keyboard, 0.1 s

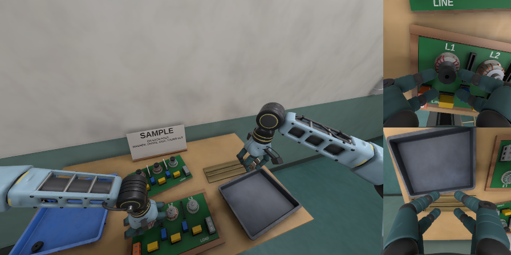R 231 413 324, 0 100 0, -96 0 -28, 24, tips 19 -20 131, 19 20 131, -19 20 131, -19 -21 131. L -153 551 171, 0 100 0, 90 0 44, 31, tips 19 23 109, 19 -24 109, -19 -23 109, -19 23 109. Base. Camera 589, 0 58 81, 100 0 0

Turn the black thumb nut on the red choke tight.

L> d2 w3 q13 x1
